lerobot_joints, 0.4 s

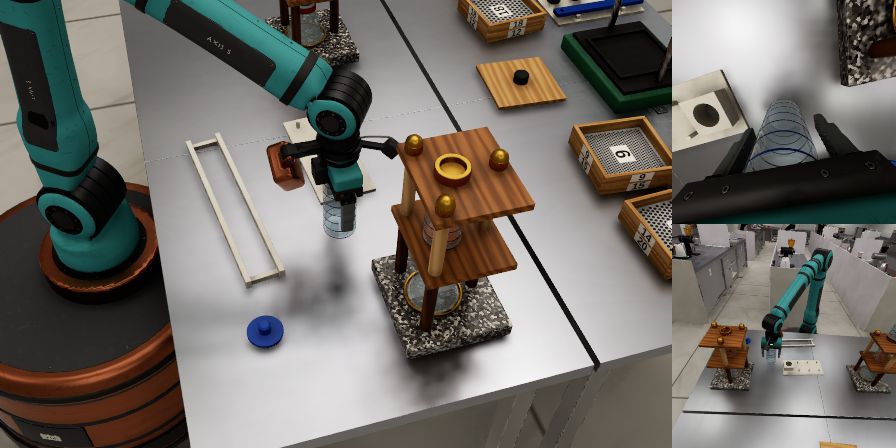R joints 54 0 119 0 61 146, 384 -443 65, 0 0 -100, -35 -94 0, 80. Base. Camera -143 -1150 1008, 39 54 -75, 81 -59 0
{"j1.pos": 53.9, "j2.pos": -0.3, "j3.pos": 119.1, "j4.pos": 0.2, "j5.pos": 60.9, "j6.pos": 146.5, "grip.pos": 73, "forward.pos": 0.0, "left.pos": 0.0, "turn_left.pos": 0.0}

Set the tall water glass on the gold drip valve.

{"j1.pos": 53.9, "j2.pos": -0.2, "j3.pos": 119.1, "j4.pos": 0.2, "j5.pos": 60.9, "j6.pos": 146.5, "grip.pos": 42, "forward.pos": 0.0, "left.pos": -0.1, "turn_left.pos": 0.0}
